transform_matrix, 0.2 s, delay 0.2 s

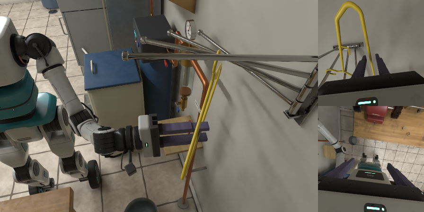R 305 18 1409, 0 0 -100, 0 -100 0, 128. L 522 693 1200, 15 99 4, 3 4 -100, 36. Camera 844 499 1687, -66 15 -73, 23 97 0
right matrix: 1.000 -0.001 0.001 0.305 -0.001 -1.000 0.002 0.018 0.001 -0.002 -1.000 1.409; gripper: 0.128
left matrix: 0.989 0.028 0.148 0.522 -0.149 0.037 0.988 0.693 0.022 -0.999 0.041 1.200; gripper: 0.036

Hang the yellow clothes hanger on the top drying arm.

right matrix: 1.000 -0.001 0.001 0.305 -0.001 -1.000 0.002 0.017 0.001 -0.002 -1.000 1.409
left matrix: 0.988 0.029 0.151 0.523 -0.152 0.037 0.988 0.702 0.023 -0.999 0.041 1.201; gripper: 0.000
